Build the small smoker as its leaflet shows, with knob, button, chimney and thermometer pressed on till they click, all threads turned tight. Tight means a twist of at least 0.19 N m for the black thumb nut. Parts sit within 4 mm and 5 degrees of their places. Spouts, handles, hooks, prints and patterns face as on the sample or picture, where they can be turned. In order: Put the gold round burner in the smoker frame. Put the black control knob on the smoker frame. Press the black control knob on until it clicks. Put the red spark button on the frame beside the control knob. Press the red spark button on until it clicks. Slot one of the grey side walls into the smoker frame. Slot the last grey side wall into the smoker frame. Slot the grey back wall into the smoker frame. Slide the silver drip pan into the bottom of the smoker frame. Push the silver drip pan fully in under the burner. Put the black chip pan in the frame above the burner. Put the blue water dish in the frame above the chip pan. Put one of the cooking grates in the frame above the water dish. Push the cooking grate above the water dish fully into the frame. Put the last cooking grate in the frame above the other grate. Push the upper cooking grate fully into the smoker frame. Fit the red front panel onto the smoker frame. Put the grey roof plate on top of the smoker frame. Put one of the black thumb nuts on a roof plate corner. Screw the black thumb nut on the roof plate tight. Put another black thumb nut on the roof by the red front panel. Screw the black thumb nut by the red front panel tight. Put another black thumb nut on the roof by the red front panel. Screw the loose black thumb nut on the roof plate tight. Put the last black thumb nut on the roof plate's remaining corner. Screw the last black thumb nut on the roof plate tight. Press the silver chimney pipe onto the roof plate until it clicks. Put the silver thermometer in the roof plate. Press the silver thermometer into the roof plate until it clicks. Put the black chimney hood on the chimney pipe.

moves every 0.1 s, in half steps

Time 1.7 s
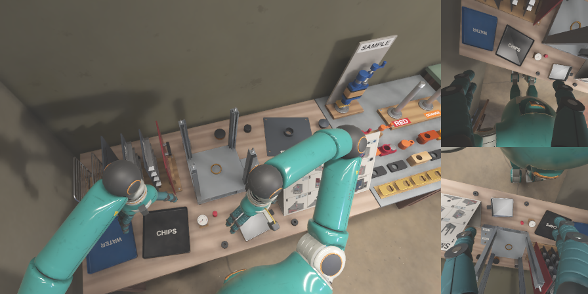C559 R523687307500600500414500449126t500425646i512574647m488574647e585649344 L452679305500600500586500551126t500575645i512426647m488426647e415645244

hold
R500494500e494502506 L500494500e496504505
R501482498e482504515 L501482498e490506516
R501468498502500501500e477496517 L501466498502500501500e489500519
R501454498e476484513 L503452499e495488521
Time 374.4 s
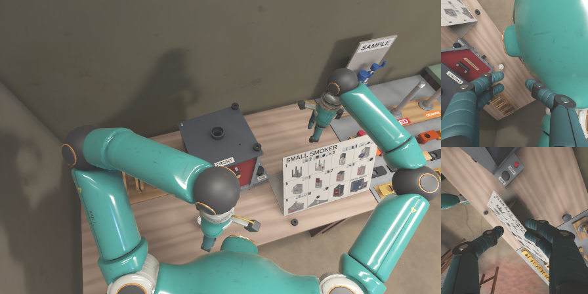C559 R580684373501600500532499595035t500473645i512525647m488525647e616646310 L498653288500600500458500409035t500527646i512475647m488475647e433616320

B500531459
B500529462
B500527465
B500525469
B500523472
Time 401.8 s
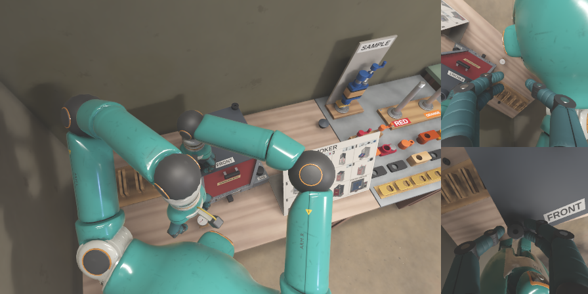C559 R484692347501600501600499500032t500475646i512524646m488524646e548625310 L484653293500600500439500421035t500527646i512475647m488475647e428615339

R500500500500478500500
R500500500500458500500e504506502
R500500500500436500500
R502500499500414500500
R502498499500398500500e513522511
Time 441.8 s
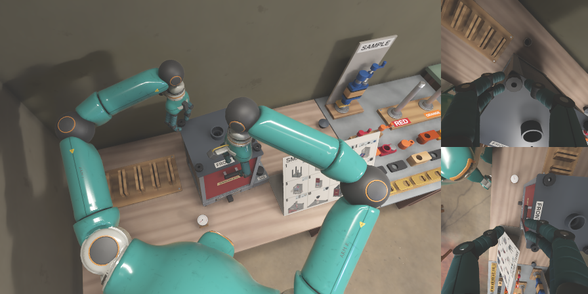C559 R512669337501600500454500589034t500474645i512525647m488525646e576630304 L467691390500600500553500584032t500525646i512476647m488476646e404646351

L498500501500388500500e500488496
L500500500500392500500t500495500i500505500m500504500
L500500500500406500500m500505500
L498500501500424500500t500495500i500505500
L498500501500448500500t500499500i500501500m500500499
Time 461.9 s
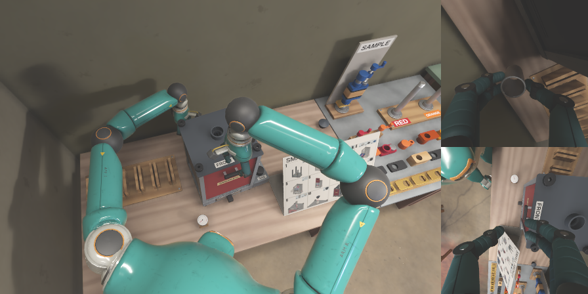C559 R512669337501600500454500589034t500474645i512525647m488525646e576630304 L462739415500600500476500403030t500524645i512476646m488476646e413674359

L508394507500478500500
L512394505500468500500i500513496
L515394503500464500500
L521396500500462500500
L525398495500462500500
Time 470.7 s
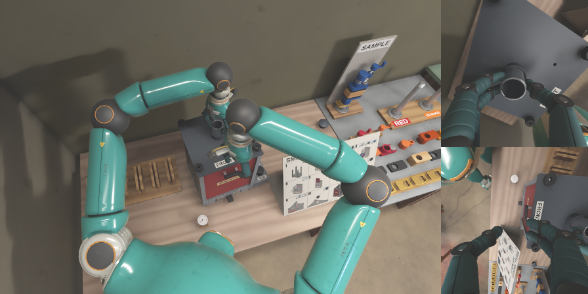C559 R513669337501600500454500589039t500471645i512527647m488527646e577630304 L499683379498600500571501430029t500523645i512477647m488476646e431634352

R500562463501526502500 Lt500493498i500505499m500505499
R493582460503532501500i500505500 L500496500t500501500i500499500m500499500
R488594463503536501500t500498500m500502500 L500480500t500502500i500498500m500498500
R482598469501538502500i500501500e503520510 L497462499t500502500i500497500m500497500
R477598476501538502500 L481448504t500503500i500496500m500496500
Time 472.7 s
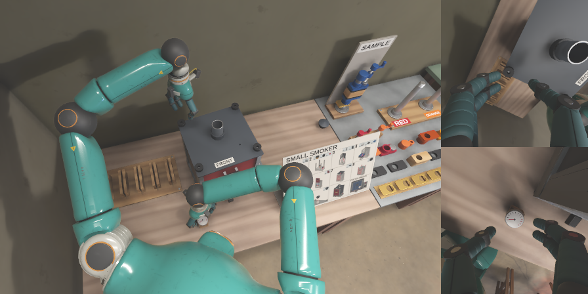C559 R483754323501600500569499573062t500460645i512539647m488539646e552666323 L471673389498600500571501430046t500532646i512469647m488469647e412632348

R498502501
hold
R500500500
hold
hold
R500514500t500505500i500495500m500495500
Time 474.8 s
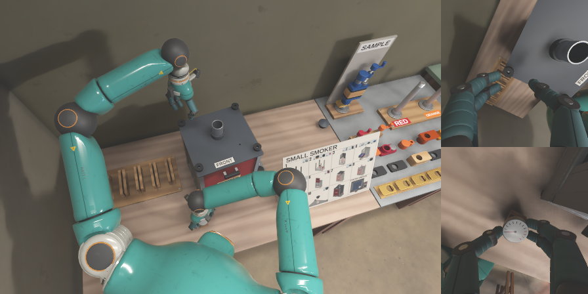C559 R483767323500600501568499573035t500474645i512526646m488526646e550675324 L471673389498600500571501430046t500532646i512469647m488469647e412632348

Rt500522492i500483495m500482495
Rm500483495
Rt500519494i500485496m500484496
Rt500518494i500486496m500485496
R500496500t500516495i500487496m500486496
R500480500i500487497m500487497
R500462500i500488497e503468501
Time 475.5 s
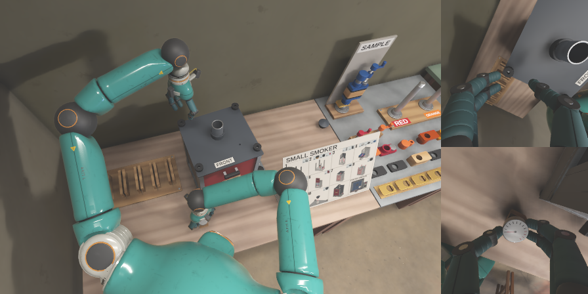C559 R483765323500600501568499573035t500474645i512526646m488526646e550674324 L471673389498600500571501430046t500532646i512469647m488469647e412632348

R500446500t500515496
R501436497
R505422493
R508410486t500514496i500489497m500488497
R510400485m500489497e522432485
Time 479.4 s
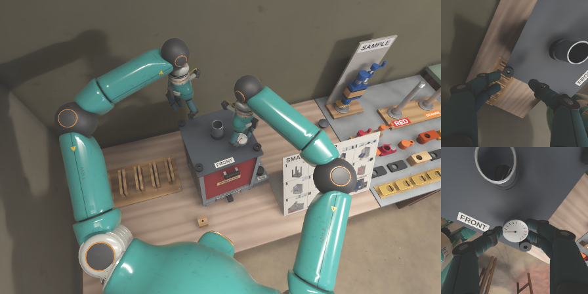C559 R519687370501600500561499579036t500473645i512526647m488526646e567641314 L471673389498600500571501430046t500532646i512469647m488469647e412632348

R502506499
R502504499
hold
hold
hold
R500512500
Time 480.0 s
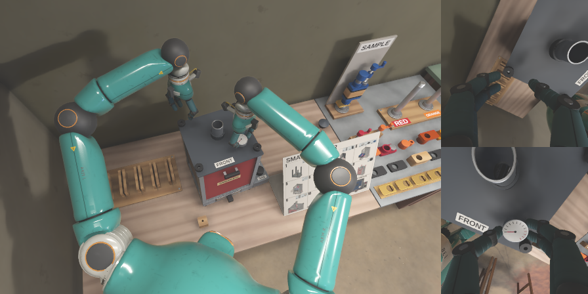C559 R519687370501600500561499579036t500473645i512526647m488526646e567641314 L471673389498600500571501430046t500532646i512469647m488469647e412632348

R500524500
R500530500
R500526500t500509497i500493498m500493498
R502516499t500503499i500498499m500498499
Rt500499500i500501500m500501500
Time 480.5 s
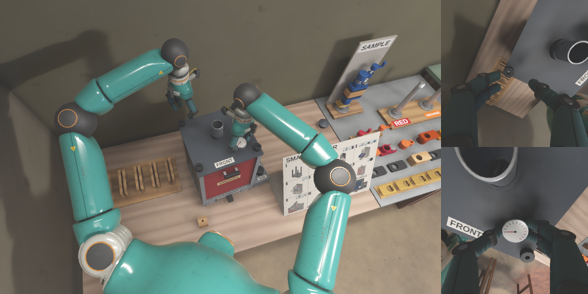C559 R519693370501600501561499579037t500473645i512526646m488527646e569644315 L471673389498600500571501430046t500532646i512469647m488469647e412632348

Rt500498500i500502500m500502500
Rt500497500i500503500m500503500
Rt500496500i500504500m500505500
Rt500495500i500506500m500506500
Rt500495501i500506501m500506501
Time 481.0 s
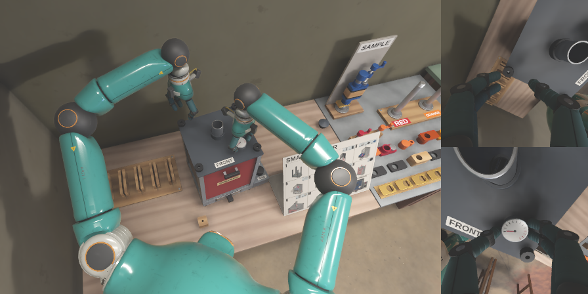C559 R519693370501600500561499579045t500468645i512530646m488530646e569644315 L471673389498600500571501430046t500532646i512469647m488469647e412633348

R500500500t500496501i500506501m500505501
R501490502m500504501
R499480503t500499500
R497472502t500501500i500499500m500499500
R496472500
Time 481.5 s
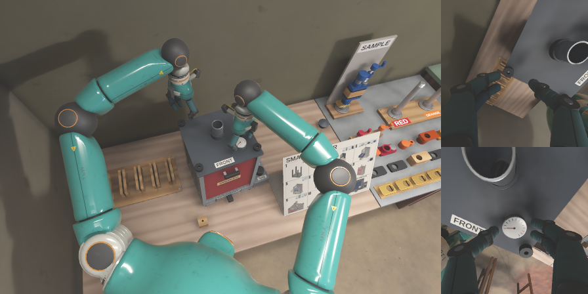C559 R519690370501600500561500579053t500465646i512535647m488535647e568643315 L471673389498600500571501430046t500532646i512469647m488469647e412632348

R498482501i500498500m500498500
hold
hold
hold
Rt500505500i500495500m500495500
Rt500513500i500487500m500488500
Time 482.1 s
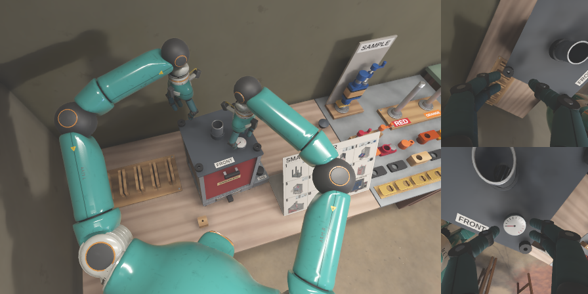C559 R519687370501600500561499579050t500466646i512533647m488533647e567642314 L471673389498600500571501430046t500532646i512469647m488469647e412632348

Rt500513500i500487500m500487500
Rt500513500i500487500m500487500
Rt500506500i500494500m500494500
Rt500510496i500492497m500492497
Rt500504500i500496500m500496500
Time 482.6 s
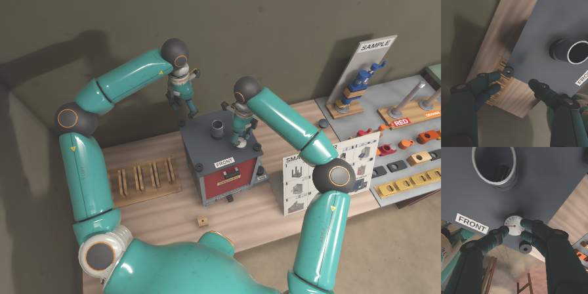C559 R519687370501600500561499579018t500482646i512518647m488518647e567642314 L471673389498600500571501430046t500532646i512469647m488469647e412632348

Rt500507497i500494498m500494498
Rt500517492i500486495m500486495
Rt500502500i500498500m500498500
Rt500508497i500493498m500493498
Rt500491505i500505503m500506503
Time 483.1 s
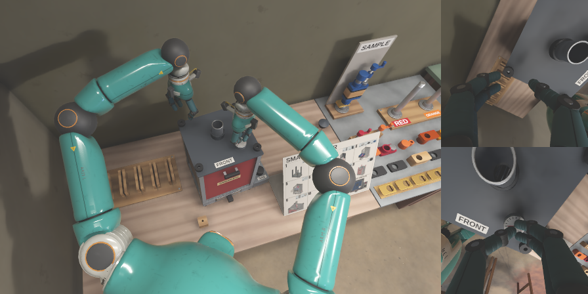C559 R519687370501600500561499579000t500494642i512508644m488508644e567642314 L471673389498600500571501430046t500532646i512469647m488469647e412632348

R500502500m500504502
R500506500
R500512500m500502501
R500514500
R500514500e502500499
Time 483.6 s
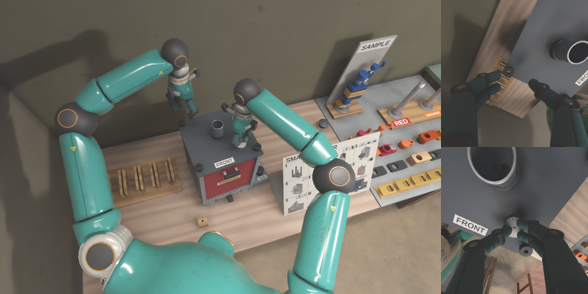C559 R519689370501600500561499579007t500487645i512511646m488511646e567643315 L471673389498600500571501430046t500532646i512469647m488469647e412632348

R500518500
R500520500i500501500
R501526502
R501530502
R501532502t500498501
Rt500501500i500499500m500499500
R501532502t500506498i500495499m500495499
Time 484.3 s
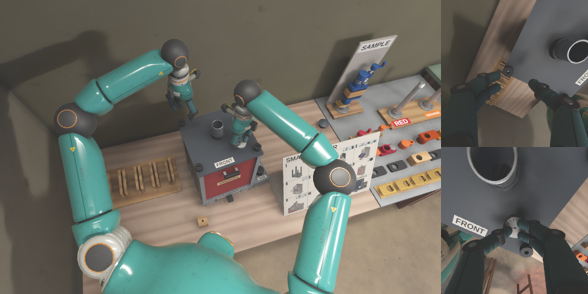C559 R519690370500600501561499579007t500488644i512512646m488512646e568642314 L471673388498600500571501430046t500532646i512469647m488469647e412632348

Rt500511496i500491497m500491497
Rt500516493i500488495m500488495
Ri500489496m500489496
Rt500505498i500493499m500494499
Rt500501500i500496501m500496501
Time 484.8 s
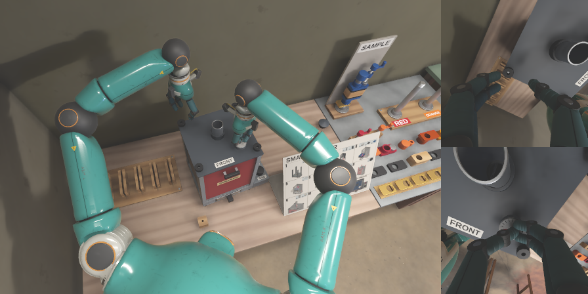C559 R520691371501600502561498579000t500499640i512506642m488507642e568643315 L471674389498600500571501430046t500532646i512469647m488469647e412632348

Rt500499501i500497501m500498501
R493530492t500498501i500498501m500498501
R493534492t500497502i500499502m500499502
R493536492t500496502i500501502m500501502
Rt500495502
Rt500494503i500502503m500502503
hold
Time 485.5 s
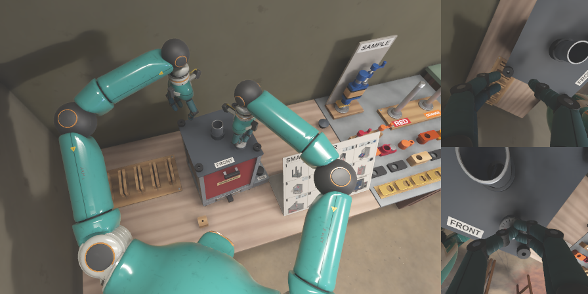C559 R520691371501600503561497579000t500497641i512507643m488507642e568643314 L471673389498600500571501430046t500532646i512469647m488469647e412632348

Rt500496502i500501502m500501502
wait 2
R493522492t500495503m500501503
R493508492t500492504i500504503m500504503
R494494494t500489504i500506503m500506503
R497480495t500487504i500508503m500508503
R505458493t500480502i500517502m500516502
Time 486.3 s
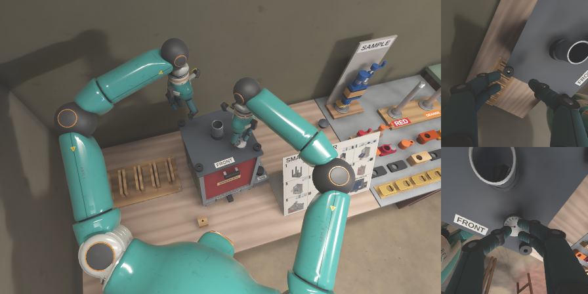C559 R519688370501600500561499579009t500487645i512513646m488513646e567642315 L471673389498600500571501430046t500532646i512469647m488469647e411632348

R517446486t500478501i500521501m500521501
R546466467t500476500i500525500m500525500e546476471
R571490447t500481500i500520500m500520500
R586502437
R588500436
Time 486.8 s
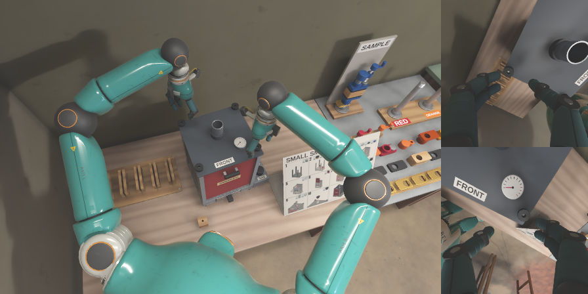C559 R535681358500600501561499579070t500456646i512543647m488543647e582638306 L471673389499600500571501430046t500532646i512469647m488469647e411632348

R584502438
R584504438
R584502438e570502430
R584502438e566502423
R582502439e557502423
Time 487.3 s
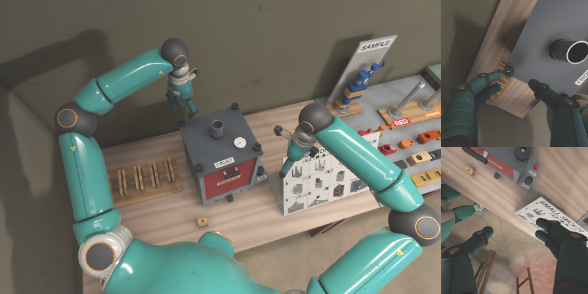C559 R557681341500600501561499579072t500455646i512544647m488544647e602639287 L471673389499600500571501430046t500532646i512469647m488469647e411632348

R575502443e550510427
R560500456
R540500470
R522504485
R509502495
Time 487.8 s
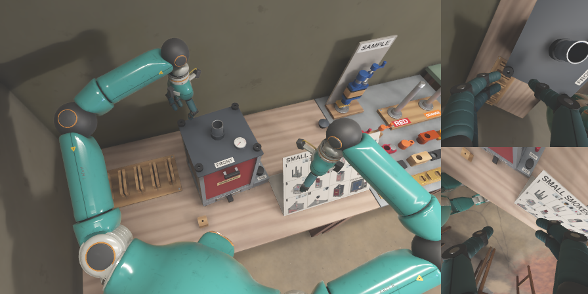C559 R569681332500600500561500579072t500455646i512544647m488544647e611641273 L471673389498600500571501430046t500532646i512469647m488469647e411633348

hold
hold
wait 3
B500499501
B500496505
B501493512
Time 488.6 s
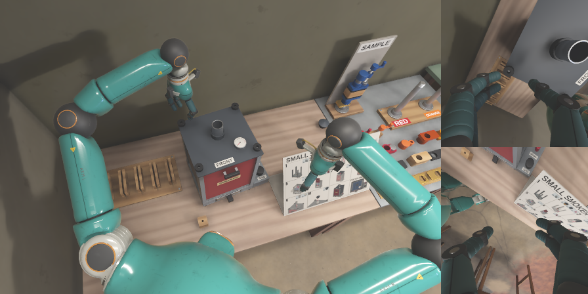C559 R569681333500600500560500580072t500455646i512544647m488544647e612641274 L470673388499600500572501431046t500532646i512469647m488469647e412633347

B502489518
B503485524
B503481530
B503478535
B504475540
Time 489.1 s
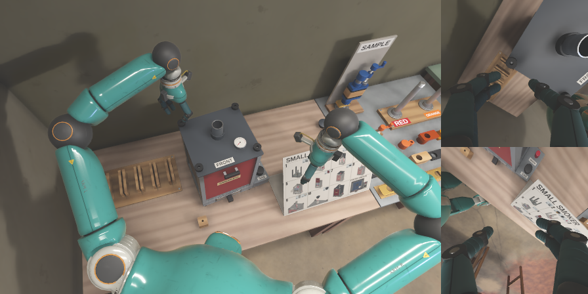C559 R569681340500600500551500586072t500455646i512544647m488544647e617641285 L465673385499600500579501439046t500532646i512469647m488469647e411633339

B505472545
B506469549
B506467552
B506466555
B507464558
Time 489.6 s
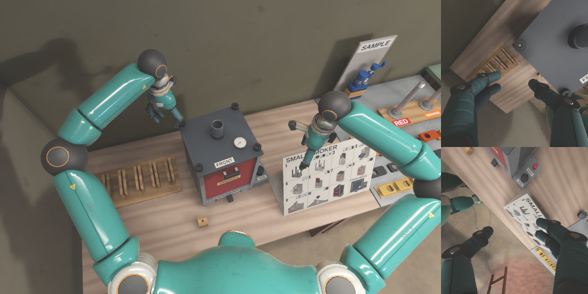C559 R568681353500600500534500594072t500455646i512544647m488544647e625641307 L457673377499600500589501455046t500532646i512469647m488469647e412633323

B507463561
B507462562
B508461562
B508461563
B507462562
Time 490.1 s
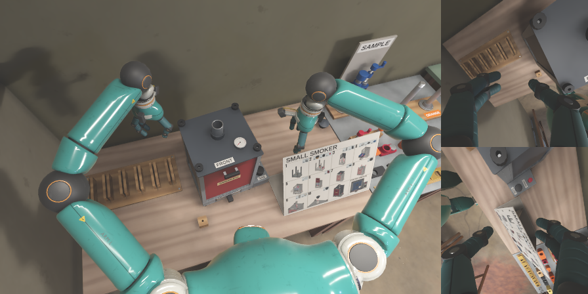C559 R562681369500600500511500599072t500455646i512544647m488544647e629641337 L449673366499600499597501477046t500532646i512469647m488469647e418633303

B507462561
B507463559
B507465557
B506467554
B506469550
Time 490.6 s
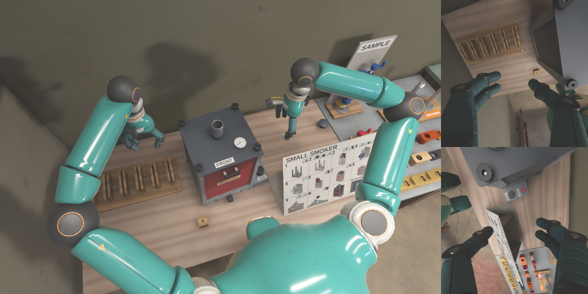C559 R554681381500600500490500599072t500455646i512544647m488544647e626641365 L444673355499600499600501498046t500532646i512469647m488469647e427633286

B505471546
B504474542
B504477538
B503480532
B503483526
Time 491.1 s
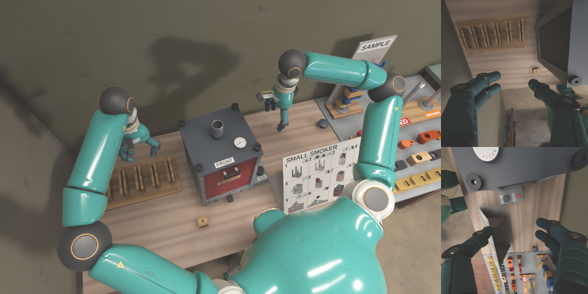C559 R547681389500600500476500597072t500455646i512544647m488544647e620641384 L442673347499600499599501512046t500532646i512469647m488469647e436633275

B502487520
B501491514
B501495508
hold
hold
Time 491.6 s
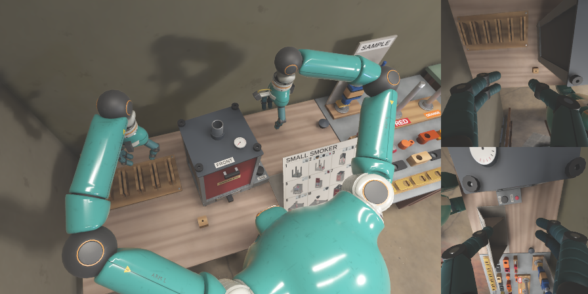C559 R545681391500600500472500596072t500455646i512544647m488544647e618641389 L442673345499600499599501516046t500532646i512469647m488469647e439633273

hold
hold
hold
hold
hold
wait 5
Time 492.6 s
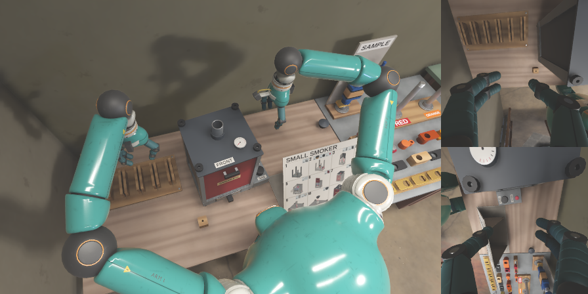C559 R545681391500600500472500596072t500455646i512544647m488544647e618641389 L442673345499600499599501516046t500532646i512469647m488469647e439633273

R514512508
R531528520
R549544532
R561554540
R568562543
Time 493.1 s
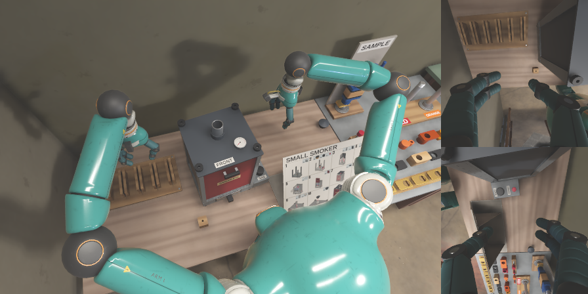C559 R557691398500600500472500596072t500455646i512544647m488544647e628645388 L442673345499600499599501516046t500532646i512469647m488469647e439633273

R570564544
R569564546
R569564546
R569564546
R571564547
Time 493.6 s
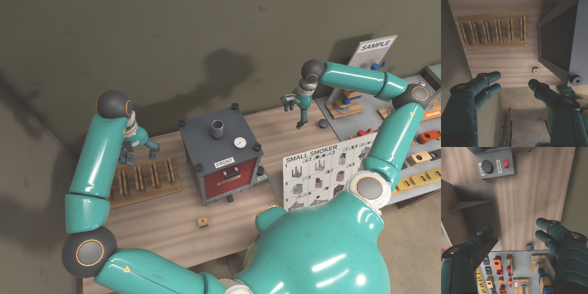C559 R576708410501600500472500596072t500455646i512544647m488544647e644651382 L441673345499600499599501516046t500532646i512469647m488469647e439633273

R572564545
R570562544
R569564546
R569564546
R569564546
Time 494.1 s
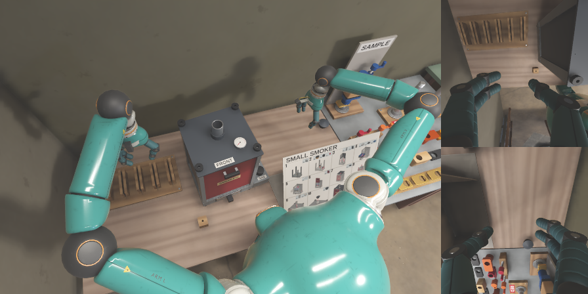C559 R596726422501600500472501596072t500455646i512544647m488544647e652654377 L441673345499600499599501516046t500532646i512469647m488469647e439633273

R569564546
R569564546
R569562546
R569564546
R569564546e494514508
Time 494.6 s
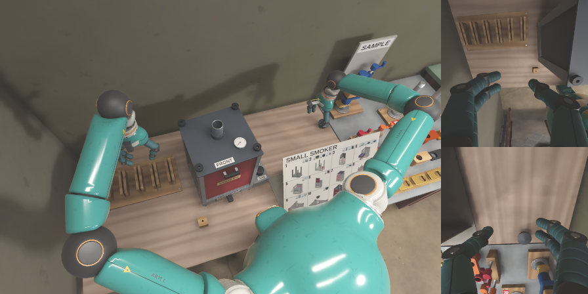C559 R615743434501600499472501596072t500455646i512544647m488544647e654657376 L441673345499600499599501516046t500532646i512469647m488469647e439633273

R570564544e490516513
R569562546e486522518
R568562543
R563558541
R549544532
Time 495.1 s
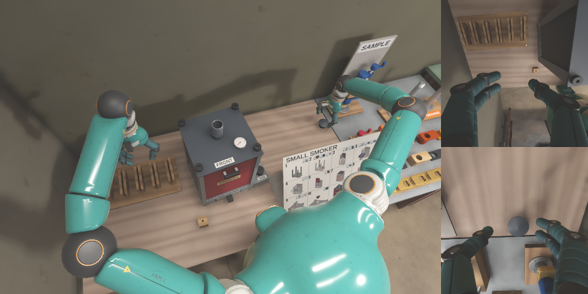C559 R633759445501600499471501596072t500455646i512544647m488544647e650664381 L441673345499600499599501516046t500532646i512469647m488469647e439633273

R532530523
R515516511
R507506503
hold
hold
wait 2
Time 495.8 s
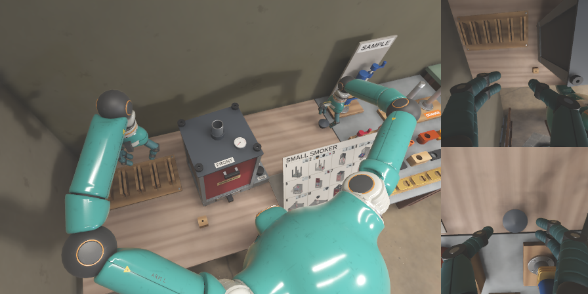C559 R636762447502600500471501596072t500455646i512544647m488544647e649667383 L441673345499600499599501516046t500532646i512469647m488469647e439633273

hold
R500516500t500503500i500498500m500498500
R498532499t500514498i500490499m500489499
R498542499t500503500i500497500m500497500
R499542502t500516497i500487498m500487498
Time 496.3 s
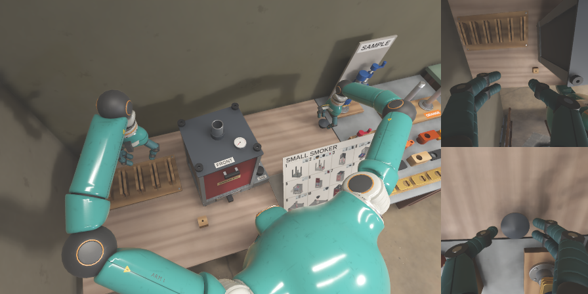C559 R636767447502600500471501596058t500463645i512538647m488538647e647670384 L441673345499600499599501516046t500532646i512469647m488469647e439633273

R500540500t500495500i500502500m500503500
R498534499i500504500
R498520499t500490501
R500506500t500496500
Rt500499500
Rt500505500i500496500m500496500
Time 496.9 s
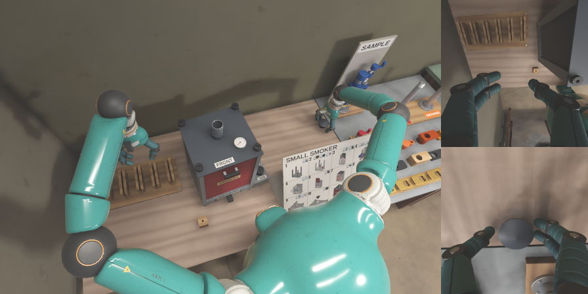C559 R636774447502600500471501596065t500458645i512540647m488540647e645675385 L442673345499600499599501516046t500532646i512469647m488469647e439632273

Rt500512500i500488500m500488500
Rt500512500i500488500m500488500
Rt500512500i500488500m500488500
Rt500504499i500497499m500496499
Rt500515496i500488497m500488497
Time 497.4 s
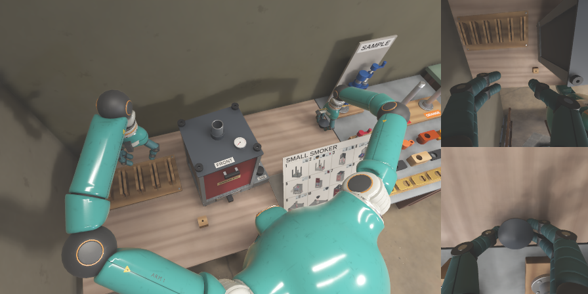C559 R636774447502600500471501596039t500472645i512527647m488528647e646675385 L441673345499600499599501516046t500532646i512469647m488469647e439633273

Rt500527489i500479493m500479493
Rt500533485i500474491m500473490
Rt500529487i500475491m500474491
Rt500528488
Rt500526489i500477492m500476492
Rt500525490i500478493m500477492
Rt500524491m500478493
R500496500t500523491i500479493
R500480500m500479493
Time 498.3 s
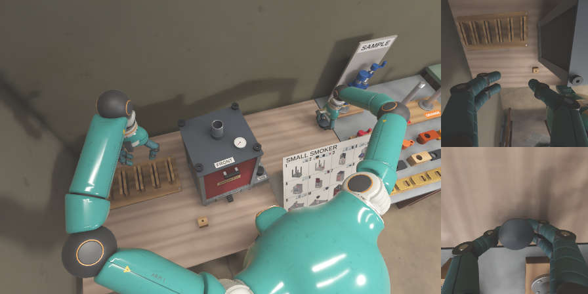C559 R636774447502600500471501596033t500475644i512525646m488526646e646675385 L442673345499600499599501516046t500532646i512469647m488469647e439633273

R498460499t500523492i500480494
R493444497500502500500
R484434493500506500500
R465426485500514500500t500522492i500481494m500480494
R448422475500520500500t500521492i500482494m500481494
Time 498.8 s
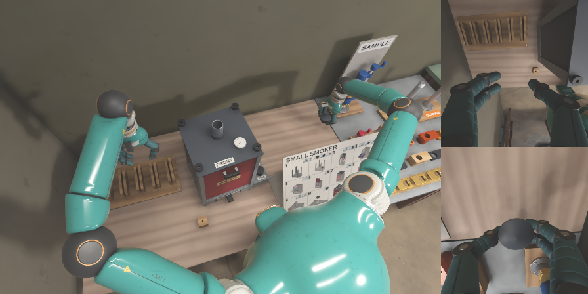C559 R632759445502600500476500597033t500475644i512525646m488526646e650666382 L442673345499600499599501516046t500532646i512469647m488469647e439633273

R435422469500522500500t500521493
R431422468500522500500t500520493i500482495
R429424467498522499500
R428428466497522501500i500483495m500482495
R424430464499522502500
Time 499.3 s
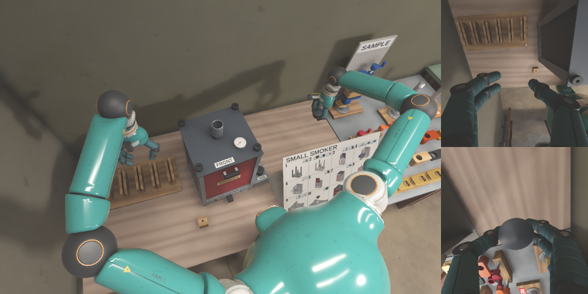C559 R613739437502600500497500600034t500475644i512525646m488526646e652657378 L442673345499600499599501516046t500532646i512469647m488469647e439633273

R424432464500524500500t500519494e489476500
R423434462500524500500e487482505
R421436461499522502500e483488510
R422438459497522501500t500518494i500484495m500483495
R421436461498522499500
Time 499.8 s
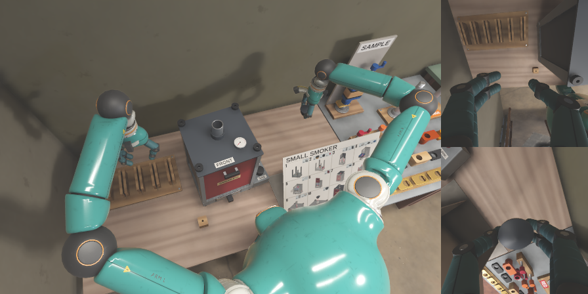C559 R592721427501600501518499598034t500475645i512525646m488526646e649653379 L442673345499600499599501516046t500532646i512469647m488469647e439633273

R420442458498524499500i500485495m500484495
R418442458499524502500
R419442456499522502500t500517494
R421442456500522500500
R419444456500522500500
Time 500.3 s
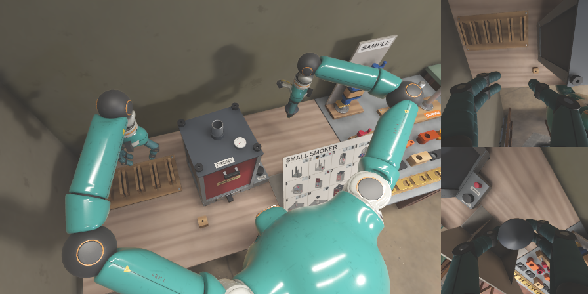C559 R570706416501600501538499592034t500475645i512525646m488526646e638650385 L442673345499600499599501516046t500532646i512469647m488469647e439633273

R417444455498522499500e437478525
R416446457498524499500e432474520
R416446457500524500500e432474516
R417448455500522500500e426476514
R417448455500522500500e426476509
